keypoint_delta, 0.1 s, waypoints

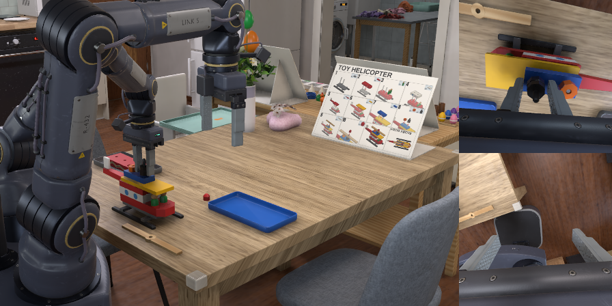R -16 336 1124, 0 100 0, 50 0 -87, 110. L -228 561 1525, 0 100 0, -76 0 65, 36. Base. Camera 693, 0 32 95, 100 0 0

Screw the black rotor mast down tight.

R500499500500500501500500501 L500500501513501482486501517 B500501500
